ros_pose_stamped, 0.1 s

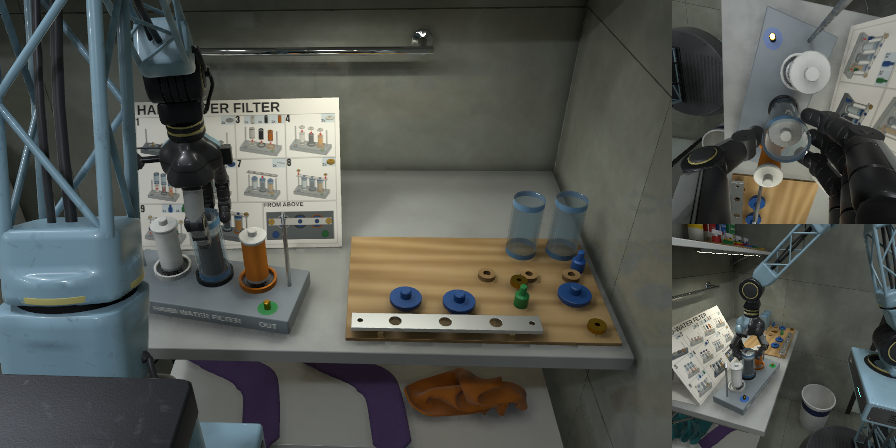R 616 56 155, 2 -1 -100, 99 11 2, 54, tips 0 -37 176, 30 30 177, 0 40 178, -30 26 176. Base. Camera -258 -245 780, 81 7 -58, 6 -100 -3
pose: {position: {x: 0.6164, y: 0.0563, z: 0.1550}, orientation: {x: 0.667, y: 0.745, z: 0.004, w: 0.012}}
gripper: {position: 0.0541}
thumb: {thumb_x: 0.0000, thumb_y: -0.0373, thumb_z: 0.1757}
index: {index_x: 0.0303, index_y: 0.0300, index_z: 0.1775}
middle: {middle_x: 0.0000, middle_y: 0.0401, middle_z: 0.1784}
ring: {ring_x: -0.0303, ring_y: 0.0265, ring_z: 0.1762}
base: {forward: 0.0000, left: 0.0000, turn_left: 0.000}

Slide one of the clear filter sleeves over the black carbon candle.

pose: {position: {x: 0.6175, y: 0.0554, z: 0.1557}, orientation: {x: 0.667, y: 0.745, z: 0.004, w: 0.012}}
gripper: {position: 0.0546}
thumb: {thumb_x: 0.0000, thumb_y: -0.0367, thumb_z: 0.1756}
index: {index_x: 0.0303, index_y: 0.0301, index_z: 0.1774}
middle: {middle_x: 0.0000, middle_y: 0.0411, middle_z: 0.1784}
ring: {ring_x: -0.0303, ring_y: 0.0280, ring_z: 0.1762}
base: {forward: 0.0001, left: 0.0000, turn_left: 0.000}
